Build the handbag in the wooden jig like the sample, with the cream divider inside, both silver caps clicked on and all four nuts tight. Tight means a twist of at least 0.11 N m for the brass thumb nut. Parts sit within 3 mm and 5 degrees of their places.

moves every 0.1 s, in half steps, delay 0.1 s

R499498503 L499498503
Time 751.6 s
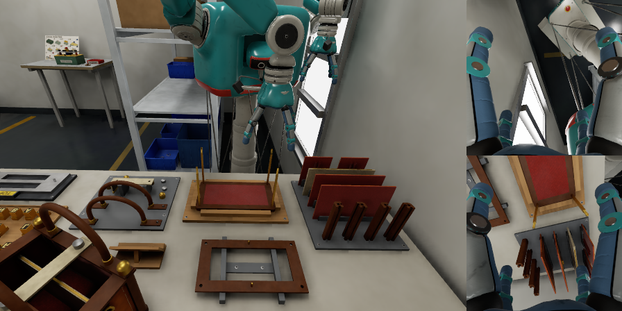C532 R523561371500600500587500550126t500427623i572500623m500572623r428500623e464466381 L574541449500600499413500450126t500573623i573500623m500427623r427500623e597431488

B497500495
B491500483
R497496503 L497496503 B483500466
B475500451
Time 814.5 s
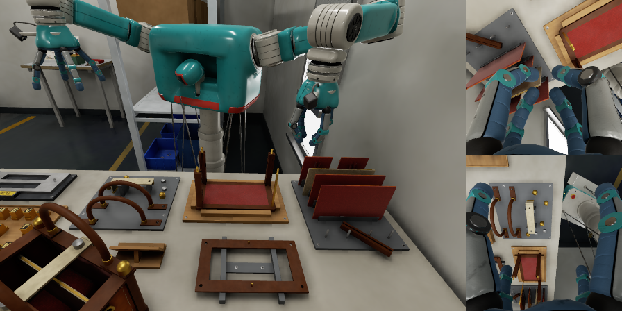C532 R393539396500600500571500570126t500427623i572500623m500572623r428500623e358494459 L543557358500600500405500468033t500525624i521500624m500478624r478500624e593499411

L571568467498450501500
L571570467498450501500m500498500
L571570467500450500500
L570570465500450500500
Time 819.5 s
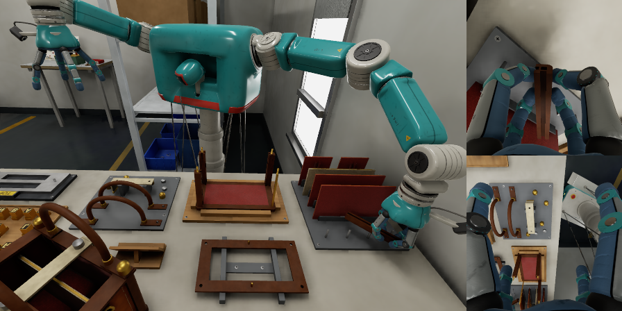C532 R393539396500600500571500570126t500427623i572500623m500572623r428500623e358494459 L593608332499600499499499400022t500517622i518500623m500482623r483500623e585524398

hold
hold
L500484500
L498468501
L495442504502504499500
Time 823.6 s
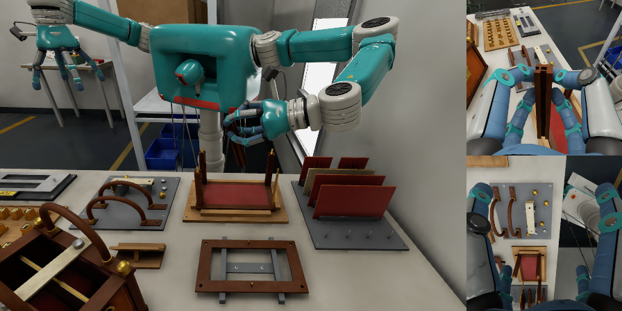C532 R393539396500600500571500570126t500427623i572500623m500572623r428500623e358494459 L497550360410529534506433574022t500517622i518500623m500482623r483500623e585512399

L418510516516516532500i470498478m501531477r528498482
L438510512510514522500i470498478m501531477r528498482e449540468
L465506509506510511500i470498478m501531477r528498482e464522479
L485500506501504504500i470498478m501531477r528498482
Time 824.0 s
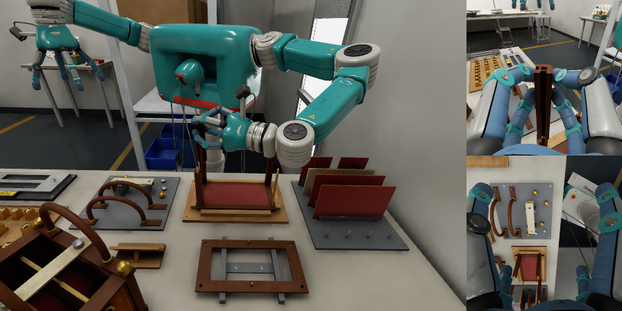C532 R393539396500600500571500570126t500427623i572500623m500572623r428500623e357494459 L480552363411502546532429563022t500517622i518500623m500482623r483500623e573525389

Li470498478m501531477r528497482
Li470498478m501531477r528497482
L501498502500500500500i470498478m501531477r528497482
Li470497478m501531477r528497482
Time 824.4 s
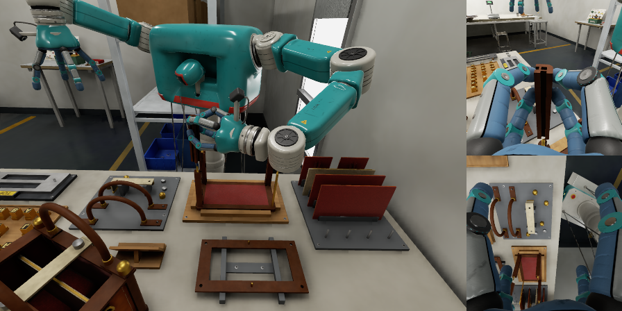C532 R393539396500600500571500570126t500427623i572500623m500572623r428500623e358494459 L478552364412500548534429562022t500517622i518500623m500482623r483500623e571526388

L503504501i470497478m501531477r528497482
L503512501i470497478m501531477r528497482
L503514501i470497478m501531477r528497482
L503514501i470497478m501531477r528497482
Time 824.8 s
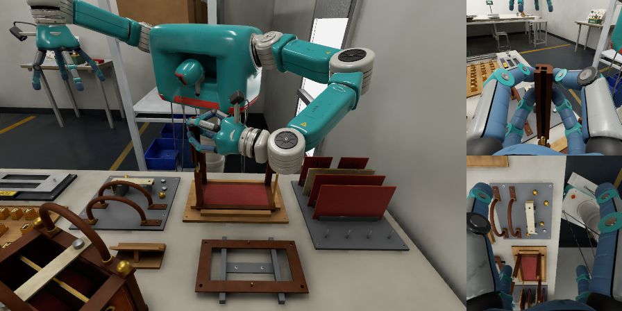C532 R393539396500600500571500570126t500427623i572500623m500572623r428500623e358494459 L478554364412500548534429562022t500517622i518500623m500482623r483500623e571527388

L501514502499500498500i470497478m501531477r528497482
L501512504t500483491i470497479m501531477r528497483
L501512504i470497479m501531477r528497483
L501512502i470497479m501531477r528497483
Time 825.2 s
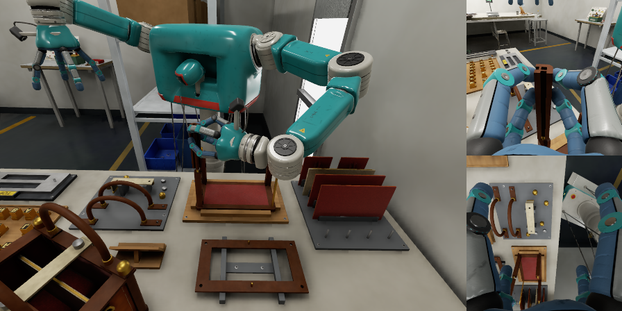C532 R393539396500600500571500570126t500427623i572500623m500572623r428500623e358494459 L478558364412501548534429562022t500517622i518500623m500482623r483500623e570529388

L501510502i470497479m501531477r528497483
L501508502i470497479m501531477r528497483
L501504502i470497479m501531477r528497483
Li470497479m501531477r528497483
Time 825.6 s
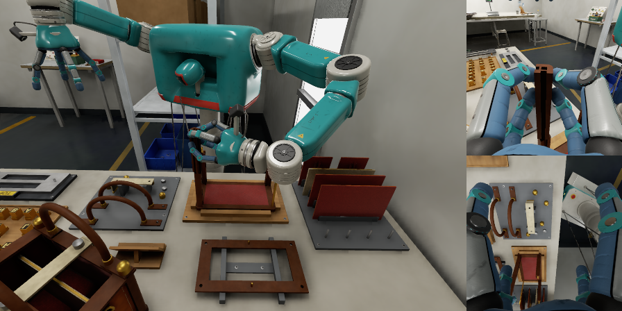C532 R393539396500600500571500570126t500427623i572500623m500572623r428500623e358494459 L478561364412501548534429562022t500517622i517500623m500482623r483500623e569531388

Li470497479m501531477r528497483
Li470497479m501531477r528497483
Lt500487493i476498485m501525484r522498488
Lt500495498i491499496m500509496r508499497
Lt500501500i501500500m500499500r499500500
Lt500502500i502500500m500498500r498500500
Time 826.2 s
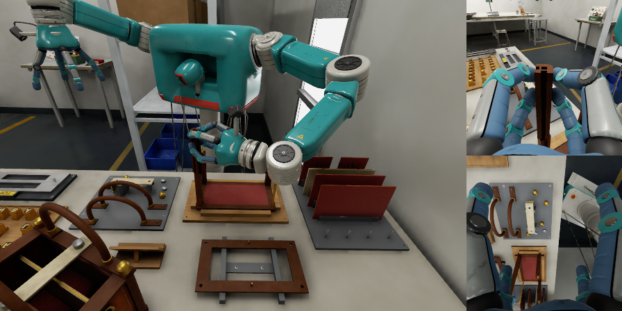C532 R393539396500600500571500570126t500427623i572500623m500572623r428500623e358494459 L478561364412501548534429562023t500518622i518500623m500482623r482500623e569531388

Lt500503500i503500500m500497500r497500500
Lt500504500i504500500m500496500r496500500
Lt500511500i512500500m500488500r488500500
Lt500512500i512500499m500487499r488500499
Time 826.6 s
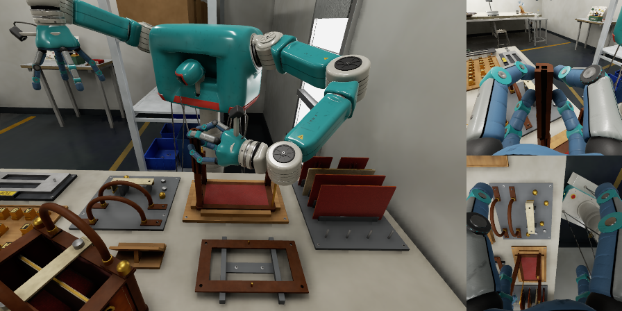C532 R393539396500600500571500570126t500427623i572500623m500572623r428500623e358494459 L478561364412501548533429562031t500522623i522500623m500478623r478500623e569531388

Lt500507500i508500500m500491500r492500500
Lm500497500
L503496501
L512490498497500497500
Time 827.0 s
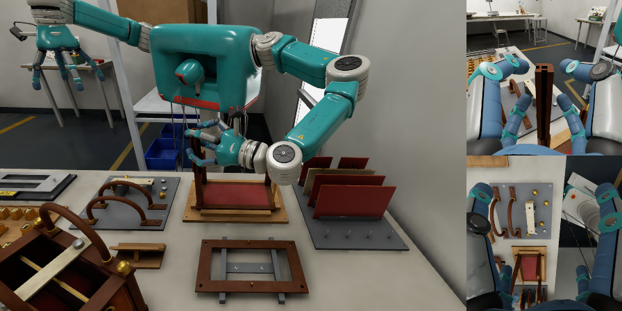C532 R393539396500600500571500570126t500427623i572500623m500572623r428500623e358494459 L478561364412501548533429562050t500531623i531500623m500468623r469500623e569531388

L521484492493500492500
L524474489487502481500
L520466490481506471500
L512460493476512464500e496432500
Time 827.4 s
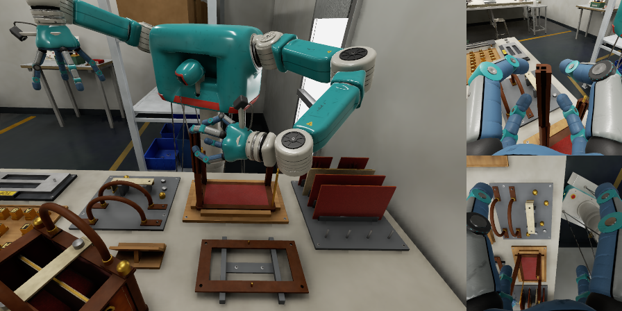C532 R393539396500600500571500570126t500427623i572500623m500572623r428500623e358494459 L482557362414514549527431567049t500531623i531500623m500469623r469500623e571526388

L505460496475514462500e486430497
L498466501473516463500
L496470501471518464500t500497500i496500500m500504500r504500500
L494474502472520466500t500496500i495500500m500505500r505500500
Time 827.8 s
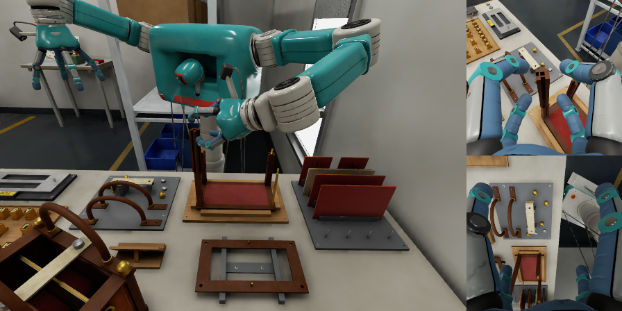C532 R393539396500600500571500570126t500427623i572500623m500572623r428500623e358494459 L483551361428546551517440578049t500531623i531500623m500469623r469500623e569512388

L493478505471522468500m500505500r505500500
L491482505470524471500t500496501i495500500m500505500r505500500
L491486505470526471500t500496501i495500500m500505500r505500500
L490488508469526473500t500496500
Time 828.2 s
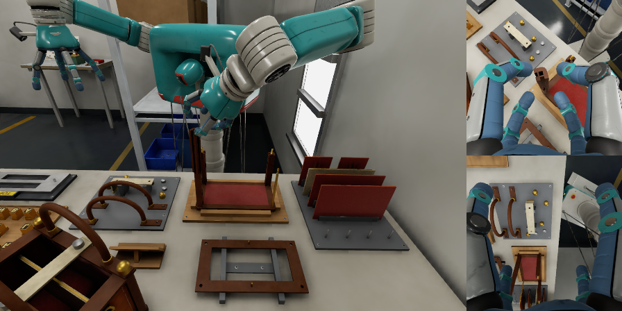C532 R393539396500600500571500570126t500427623i572500623m500572623r428500623e357494459 L482548361451573548518455587038t500527623i526500623m500475623r474500623e562503386

L488490509469526475500t500496498i495500498m500506498r506500498e464460501
L488494509467526476500t500491496i487500495m500513495r514500495
L488494509466526477500t500499500i500500501m500499500r499500500
L489498511466526478500r497500501
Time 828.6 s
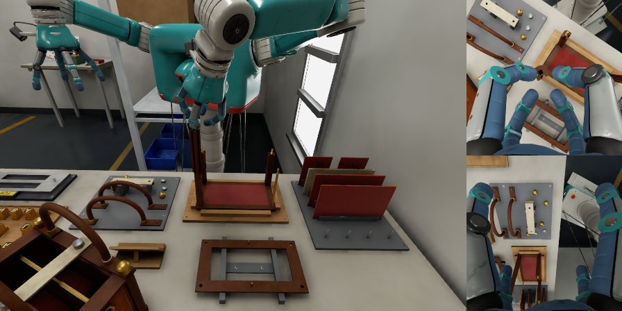C532 R393539396500600500571500570126t500427623i572500623m500572623r428500623e358494459 L480547362475590535529473592023t500520621i518500621m500483621r483500621e553495386

L491500510465528481500i506500503m500493503
L490504508464528484500
L490506508465526485500
L493504509472522489500
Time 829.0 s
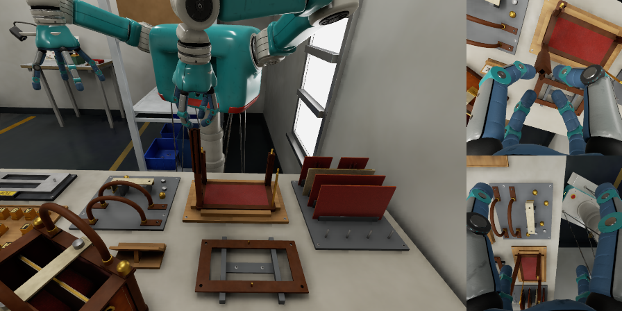C532 R393539396500600500571500570126t500427623i572500623m500572623r428500623e358494459 L478548363494599512545492589031t500522623i522500623m500477623r478500623e548489387

L495502508480516492500
hold
L501498502497502499500
hold
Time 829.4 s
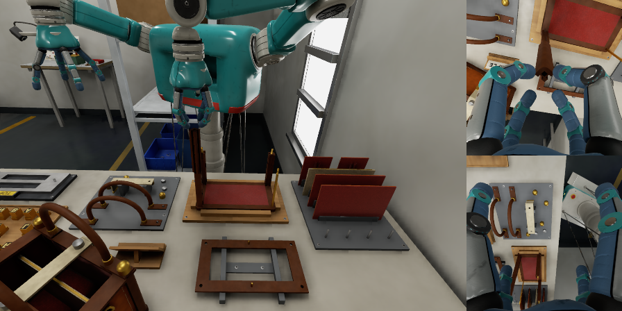C532 R393539396500600500571500570126t500427623i572500623m500572623r428500623e358494459 L477549364499600500553501585032t500522623i522500624m500477623r478500623e546486387

hold
L500506504500496500500
L498516507500492500500
L500524506500494500500
L500526504e497504497
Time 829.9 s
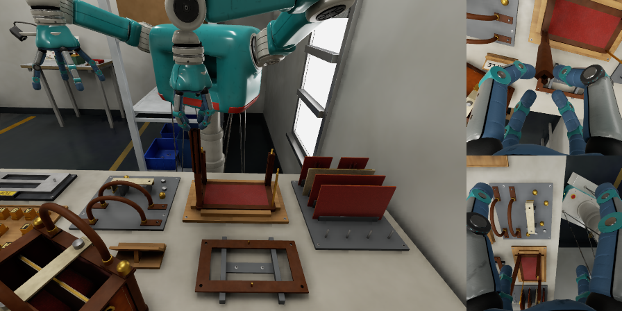C532 R393539396500600500571500570126t500427623i572500623m500572623r428500623e358494459 L477551364499600500551501586032t500522623i522500624m500477623r478500623e546487387

L501524502
L501518502t500496501i495500500m500505500r503500501
L501510504i494500500r504500501
L501502502t500495500m500506499r504500500
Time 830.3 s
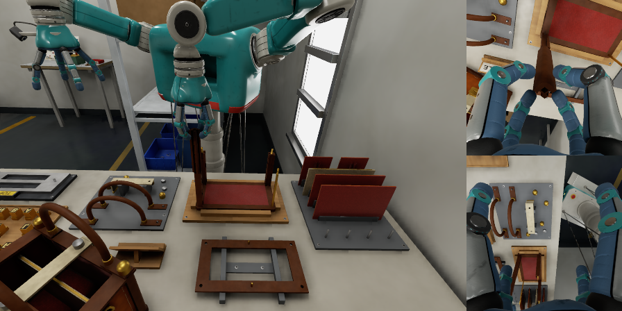C532 R393539396500600500571500570126t500427623i572500623m500572623r428500623e357494459 L477557365499600500550501587031t500522623i522500624m500478623r478500623e545488386

Lt500494500i494500500m500506500r506500500
Lt500494500i494500500m500505500r506500500
Lt500494500i494500500m500505500
Lt500494500i493500500m500506500r506500500
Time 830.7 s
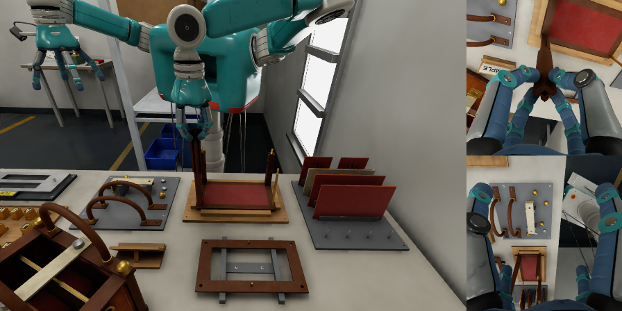C532 R393539396500600500571500570126t500427623i572500623m500572623r428500623e357494459 L477557365499600500550501587017t500515624i515500624m500484623r484500624e545489386

Lt500498499i497500499m500503499r503500499
Lt500492495i488500493m500512494r512500494
Lt500486491i479500486m500520487r520500487
L501496502t500482488i474500482m500524483r525500483
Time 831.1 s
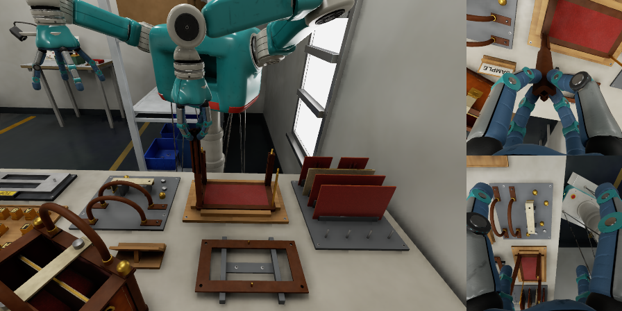C532 R393539396500600500571500570126t500427623i572500623m500572623r428500623e357494459 L477557365499600500550501587014t500513624i513500624m500486624r486500624e545489386

L501484502t500483489i475500483m500523484r523500484
L503470501500498500500t500483490m500522486r522500486
L507460502500490500500
L510456503500480500500
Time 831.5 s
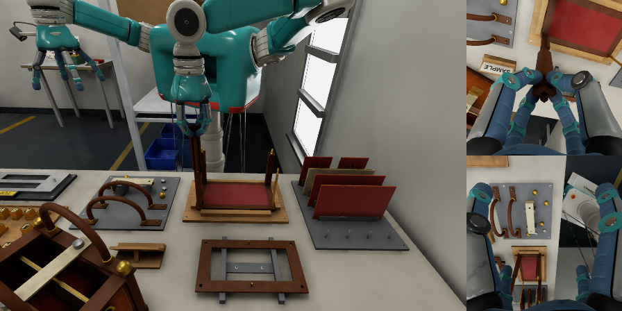C532 R393539396500600500571500570126t500427623i572500623m500572623r428500623e357494459 L477555365499600500549501587011t500512623i512500623m500488622r488500622e545488386

L520464501500462500500
L529480502500444500500
L535492502500434500500e525484516
L537496501500430500500
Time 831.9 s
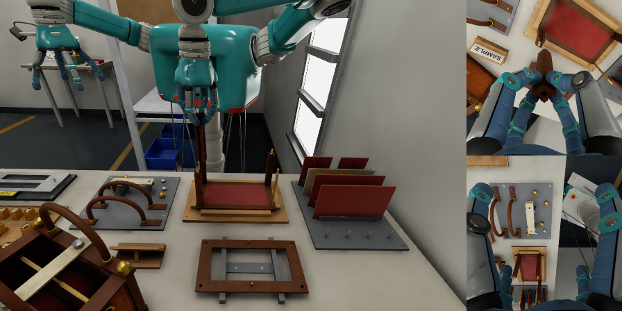C532 R393539396500600500571500570126t500427623i572500623m500572623r428500623e358494459 L482548365499600500517500599011t500512623i512500623m500488622r488500622e551483390

L535496502500430500500
L536498504500430500500
L537500501500430500500
L535500502500430500500e525490514
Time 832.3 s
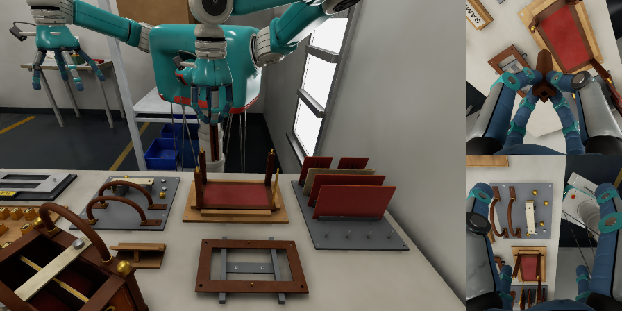C532 R393539396500600500571500570126t500427623i572500623m500572623r428500623e358494459 L489548364499600500470500595011t500512623i512500623m500488622r488500622e555482392

L535498502500430500500
L535498502500428500500
L537500501500428500500
L537498501500430500500
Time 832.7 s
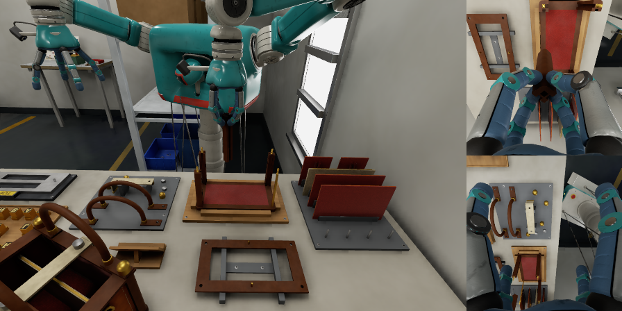C532 R393539396500600500571500570126t500427623i572500623m500572623r428500623e358494459 L496548364499600500425500566011t500512623i512500623m500488622r488500622e561481395

L537498501500430500500e523494517
L535498502500430500500e522494518
L536498504502430499500e523498515
L535500502502428499500e523500515
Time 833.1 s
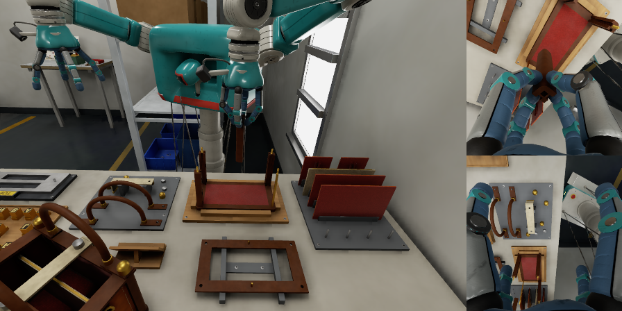C532 R393539396500600500571500570126t500427623i572500623m500572623r428500623e358494459 L504549364499600499402499518011t500512623i512500623m500488622r488500622e567480399

L535500502499428498500i475501483m501521487r521501487e523500515
L537498501499430498500e525502516
L537498501500430500500i475501483m501521487r521501487e525502516
L537500501500430500500i475501483m501521487r521501487e525506516
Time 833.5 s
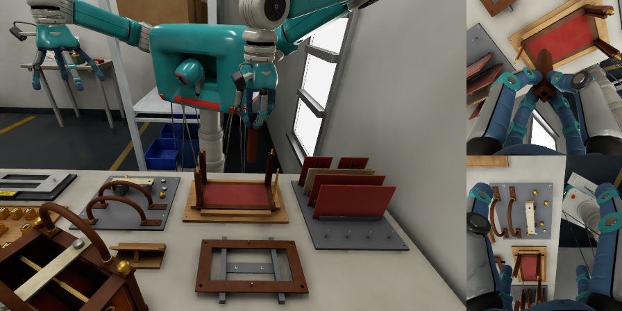C532 R393539396500600500571500570126t500427623i572500623m500572623r428500623e358494459 L513549364499600500409499459011t500512623i512500623m500488622r487500622e574481403

L535498502500430500500i475501483m501521487r521501487e528516513
L535498502499428498500i475501483m501521487r521501487
L537500501499428498500i475501483m501521487r521501487
L535500502500430500500i475501483m501521487r521502487
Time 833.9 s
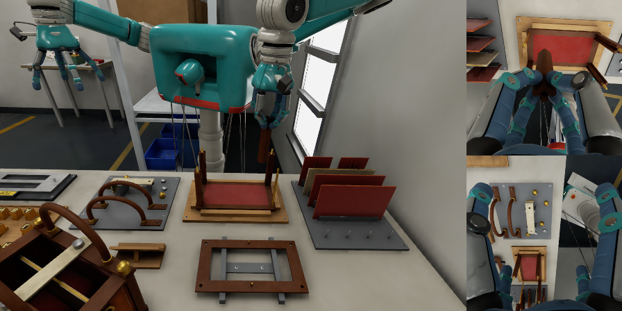C532 R393539396500600500571500570126t500427623i572500623m500572623r428500623e358494459 L520549364500600500438499421011t500512623i512500623m500488622r487500622e579483406

L535504502500432500500i475502483m501521487r521502487
L533506503500436500500i475502483m501521487r521502487
L524504502500452500500i475502483m501521487r521502487
L515502501500470500500i475502482m501521487r521502487
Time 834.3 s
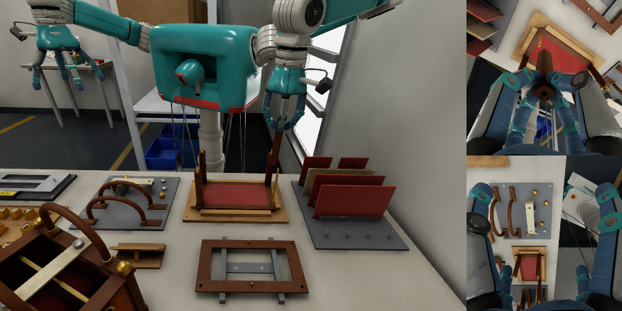C532 R393539396500600500571500570126t500427623i572500623m500572623r428500623e358494459 L527551364499600499485499401011t500512623i512500623m500488622r487500622e584486409

L507500502500486500500i475502482m502521487r521502487
Li475502482m502521487r521502487
Lt500483489i475502483m502521487r521502487
L501498502500500500500i475502483m502521487r521502487
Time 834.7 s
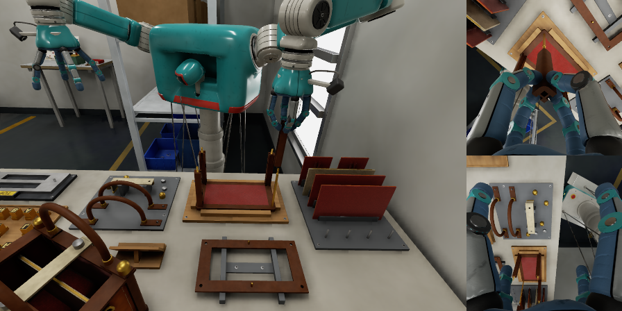C532 R393539396500600500571500570126t500427623i572500623m500572623r428500623e357494459 L529551364499600499499499400011t500512623i512500623m500488622r487500622e585487410

Li475502483m502521487r521502487
L501504502497498497500i475502483m502521487r521502487
L501510502496498495500i475502483m502521487r521502487
L501512502i475502483m502521487r521502487
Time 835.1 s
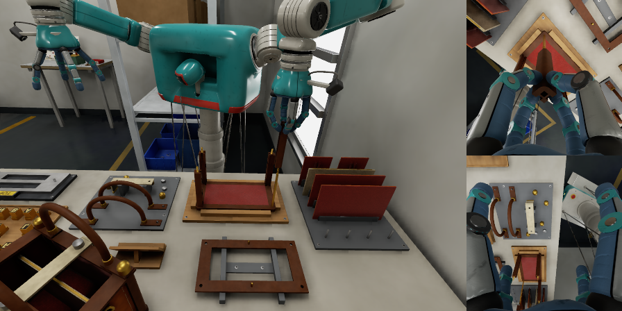C532 R393539396500600500571500570126t500427623i572500623m500572623r428500623e358494459 L530552364501600498500498400011t500512623i512500623m500488622r487500622e585487410

L501514502i475502483m502521487r521502487
L501516502i475502483m502521487r521502487
L501516502i475502483m502521487r521502487
L501514502i475502483m502521487r521502487
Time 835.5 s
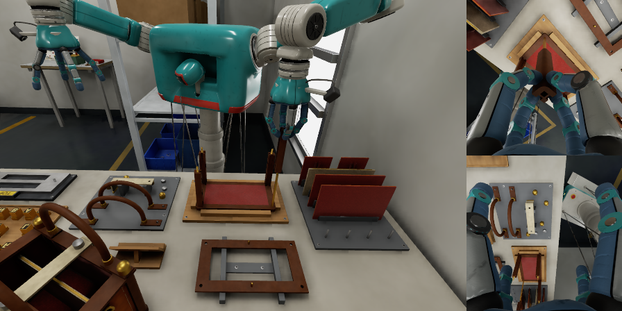C532 R393539396500600500571500570126t500427623i572500623m500572623r428500623e358494459 L530556364502600498500498400011t500512623i512500623m500488622r487500622e585487409

L501510502i475502483m502521487r521502487
L501504502i475502482m502521487r521503487
L501500502t501483490i475502482m502521487r521503487
Li475503482m502521487r521503487
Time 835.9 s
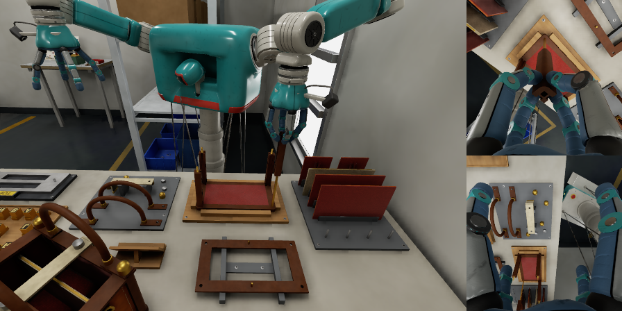C532 R393539396500600500571500570126t500427623i572500623m500572623r428500623e358494459 L530559364502600498500498400011t500512623i512500623m500488622r487500622e585488408

Li475503483m502521487r521503487
L501498502t501483490i475503483m502521487r521503487
L501508502t501483490i475503483m502521488r521503488
L501520502t501483490i475503483m502521488r521503488
L501536502i475503482m502521487r521503487
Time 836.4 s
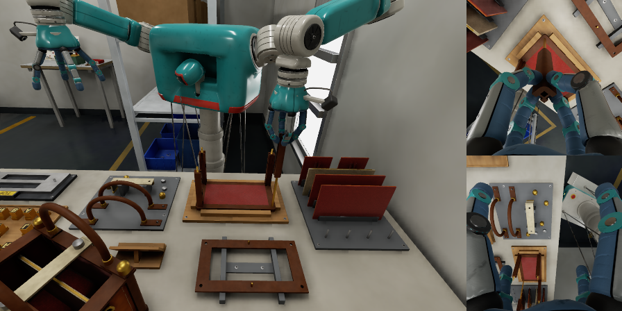C532 R393539396500600500571500570126t500427623i572500623m500572623r428500623e358494459 L530560364502600498500498400011t500512623i512500623m500487623r487500623e584488408

L501550502i475503483m502521487r521503487e499522485
L501558502i475503483m502521487r521503487e498526484
L501560502i475503483m502521487r521503487
L501558502i475503483m502521487r521503487
